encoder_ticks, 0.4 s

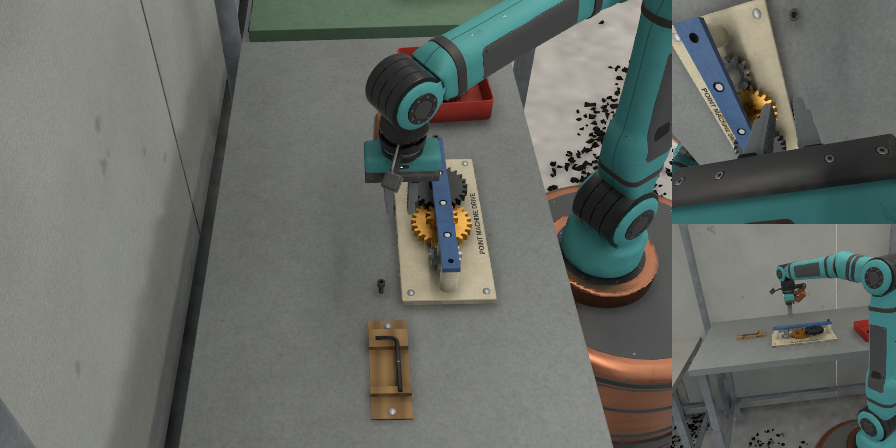R joints -39 -2 101 0 81 122, 507 362 114, 0 -1 -100, 99 13 0, 22. Camera 469 1198 971, 11 -67 -73, -99 -13 -4
1602,2026,3202,2044,2967,3435,22

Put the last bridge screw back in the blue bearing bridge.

1549,2107,3141,2048,2943,3487,22
